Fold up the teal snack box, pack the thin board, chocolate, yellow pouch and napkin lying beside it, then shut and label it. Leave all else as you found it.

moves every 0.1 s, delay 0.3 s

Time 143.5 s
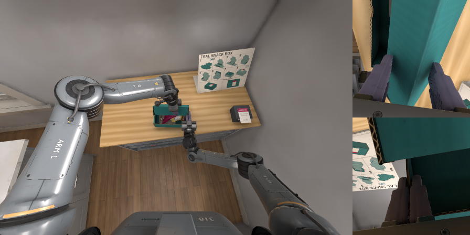C569 R521688334501517598400501501006e581638248 L502677334517598507503493600051e437570292 E500569

hold
hold
hold
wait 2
R500498487
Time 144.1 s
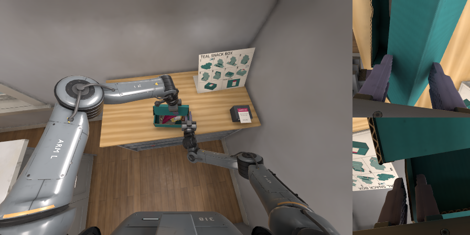C569 R521688334501517599400501501024e581638248 L502677334517598507503493600052e437570292 E500569

R499495470e507510479
R501494460e509514467 Le501498500
R505494460500501500500e511512465
R512495463e515509464 L498507498506500500500
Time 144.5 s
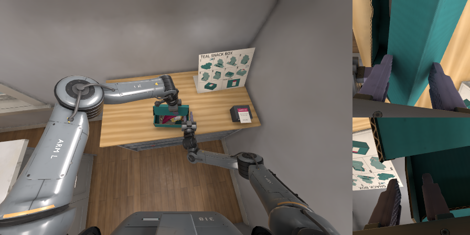C569 R521688332501517599400501501032e581638247 L502677334517598507503493600052e437570292 E500569

R520498465e520506463 L496514493515500500500
R525499466e523502463 L496518489519500500500
R525499468e523499463 L496519489520500500500
R517499479e515498474 L497519490520500500500e492519498
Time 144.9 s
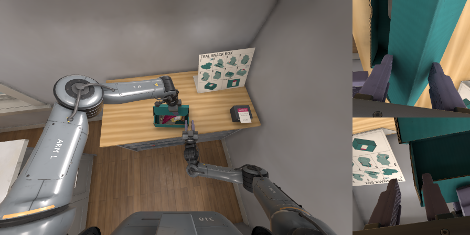C569 R523685315502518598400501501032e587643232 L502678334517598510503489599051e437569292 E500569

R507500492e505499489 L498520491519499501500e493527497
L498520492519499501500e495532495
R500500500 L498520494519499501500e495535493
L498515495513499501500e496527494
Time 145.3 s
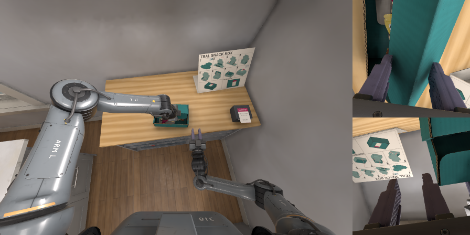C569 R533685302502518598400501502032e596643218 L501684330518592536503463593052e431574292 E500569

L498507498505499500500
hold
hold
hold
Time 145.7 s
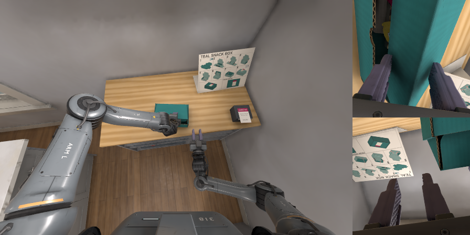C569 R534684301502517598400501502032e596643217 L501692326516578560503439579052e430587289 E500569

R522503502501498490500e514494490 L499501496487500500512
R545506504501497479500e527487480 L498501492475501499500
R555506505502496475500e531484479 L499502492471501498500
R552506505502496475500e530483489 L499504492470500499500
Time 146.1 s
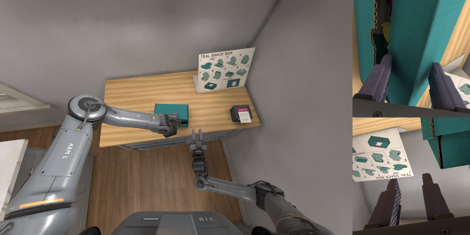C569 R534684301502517598400501502032e596643217 L501692326516577562503437578052e429587289 E500569

R552506504502496475500 L499507493470500500500
R553505505502496475500 L500510495471500500500
R553505505502497476500 L500512497477500500500
R552506505501497476500 L500512498485500500500
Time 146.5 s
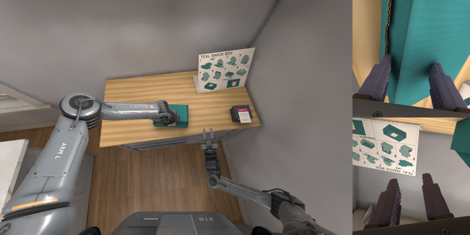C569 R552687303502515599405531497032e609637210 L500693323518593532503467594053e427585290 E500569

R551507505501496475500 L500509498492500500500
R552506505502496475500e515484506
R551507504502497476500e513486506
R551506504501497476500e510489504
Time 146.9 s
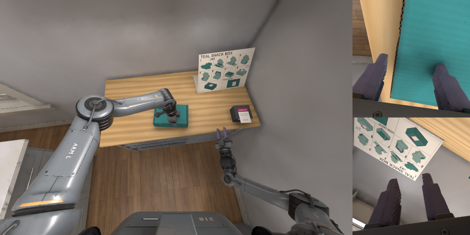C569 R578690305501511599427568493032e620628210 L500697321517598493503506600064e437589289 E500569

R551506504501497476500e507491503
R552506504502497476500e503495504
R549507505502496476500
R545508507501497478500
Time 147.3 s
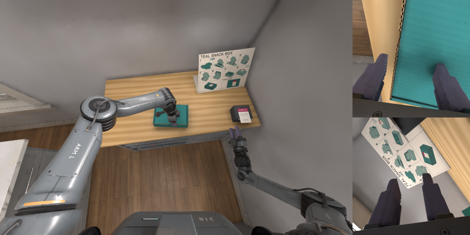C569 R601693308499509600458591492032e626622212 L500698321517598491503509600064e438589289 E500569

R530512514500499486500
R513514518500499493500
R503509512
hold
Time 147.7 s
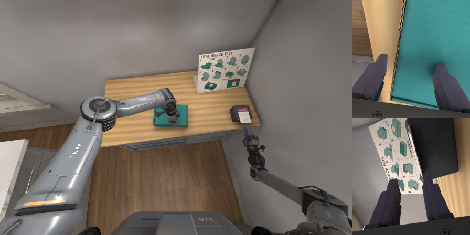C569 R621695310496507600490599493032e625622215 L500698321517598491503508600064e438589289 E500569

hold
hold
R499501500
hold
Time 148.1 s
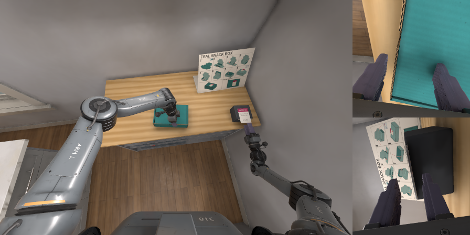C569 R627699315495507600501600493032e620627218 L500698321517598491503508600064e438589289 E500569

R500500504 L500493499
R500500511 L500479499
R499500516 L500476501
R499500517 L500487502
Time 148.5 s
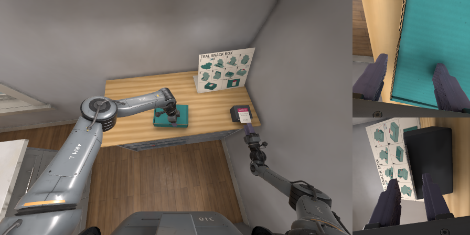C569 R627700315496507600500600493032e620627218 L500698321517598491503509600064e438589289 E500569

R500500512
R500500505
hold
hold
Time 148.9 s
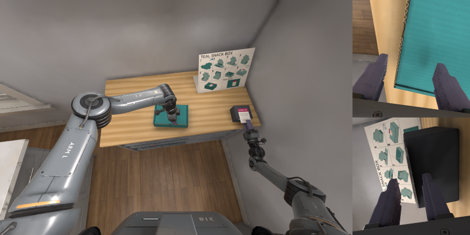C569 R627700322496507600500600493032e618628221 L500691321517598491503509600064e435585290 E500569

hold
R500500499500500500468 L500500500500500500460
L500500500500500500460
R500500500 L500500500500500500460
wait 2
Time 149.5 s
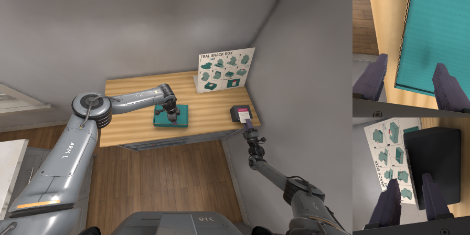C569 R627700323496507600500600493032e618628222 L500691321517598491503509600064e436585290 E500569

L500500500500500500465
hold
hold
hold
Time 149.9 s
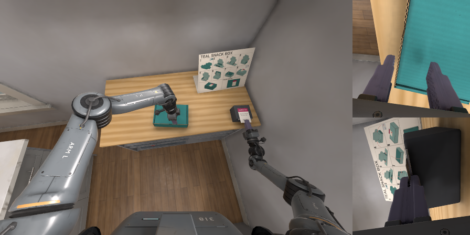C569 R627700323496507600500600493002e618628222 L500691321517598491503509600046e436585290 E500569

hold
R500495496 L495499505501500498500
R500485490 L486496515502500495500
R497476483 L479494522502500492500e476494499
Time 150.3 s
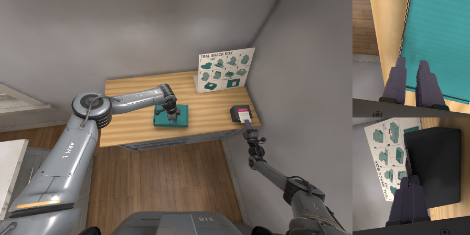C569 R627699323496507600500600493000e618628222 L500691321517598491503509600018e436585290 E500569

R492469483 L478494524502500491500
R478472488 L478493525503500491500
R460485494501501500500e508490500 L478493524503500491500
R447495498 L477494524502500492500
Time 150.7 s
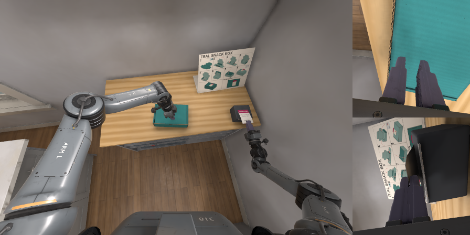C569 R627695320496507600500600493000e626621218 L496690326522597492504507600018e429584290 E500569

R443498501 L477493524502500492500
R445498501500501500500 L484494518502500493500
R445499500 L492498508
R445499500500501500500
